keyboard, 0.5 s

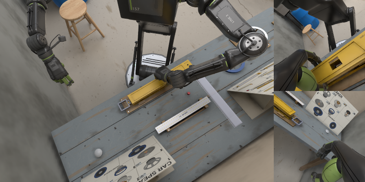R -425 795 403, 1 100 0, 50 0 -87, 42, tips 15 18 124, 23 75 125, 6 75 125, -10 41 66, -21 39 60. L 76 890 422, 0 100 -1, 51 -1 -86, 51, tips 14 -14 124, 24 -80 125, 6 -80 125, -10 -43 56, -22 -42 51. Base. Camera 951, -8 93 37, 100 8 0

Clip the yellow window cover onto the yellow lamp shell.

L> f11 s1 x15
